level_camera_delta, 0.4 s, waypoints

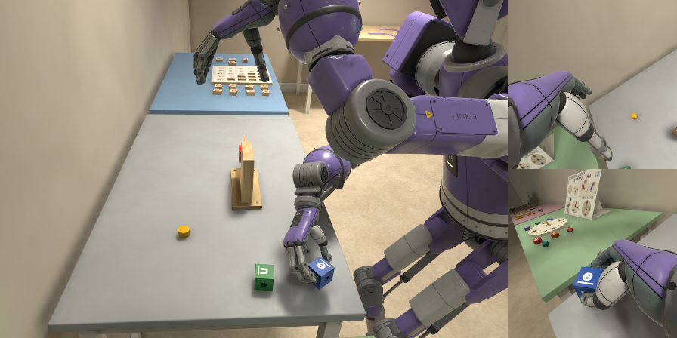R 165 588 524, 43 71 -55, -78 -1 -62, 37, tips 16 22 124, 23 74 125, 6 74 125, -10 41 57. L -30 205 652, 0 100 0, 100 0 7, 96, tips 15 12 123, 21 -106 124, 4 -106 125, -13 -107 122. Base. Camera 655, 2 53 85, 100 -4 0

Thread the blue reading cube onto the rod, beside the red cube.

R500500503500500500485t502523494i499489498m500489497r500500499 L500500500 B500500500
